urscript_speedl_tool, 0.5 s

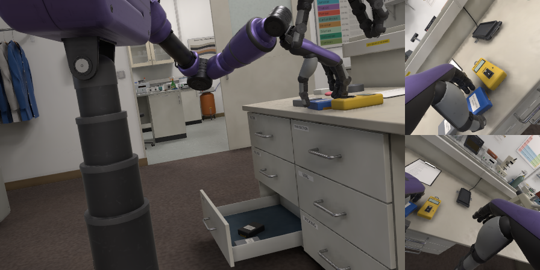R 375 -78 968, 0 100 0, 100 0 -5, 168, tips 26 -18 216, 37 182 218, 7 183 219, -22 184 213, -49 181 180. L 443 123 1301, -2 98 18, -100 -1 -4, 99, tips 27 -19 218, 37 -144 219, 7 -145 219, -22 -145 213, -48 -150 191. Camera 780, -2 15 99, 99 14 0

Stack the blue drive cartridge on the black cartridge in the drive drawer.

speedl(in_tool([0.000, 0.000, 0.000, 0.00, 0.00, 0.00]), a=5) # right
rq_move(0) # right
set_thumb([0.000, 0.000, 0.000]) # right
set_index([0.000, 0.000, 0.000]) # right
set_middle([0.000, 0.000, 0.000]) # right
set_ring([0.000, 0.000, 0.000]) # right
set_little([0.000, 0.000, 0.000]) # right
speedl(in_tool([0.002, 0.000, 0.017, 0.00, 0.00, 0.00]), a=5) # left
rq_move(104) # left
set_thumb([0.000, 0.000, 0.000]) # left
set_index([0.000, 0.000, 0.000]) # left
set_middle([0.000, 0.000, 0.000]) # left
set_ring([0.000, 0.000, 0.000]) # left
set_little([0.000, 0.000, 0.000]) # left
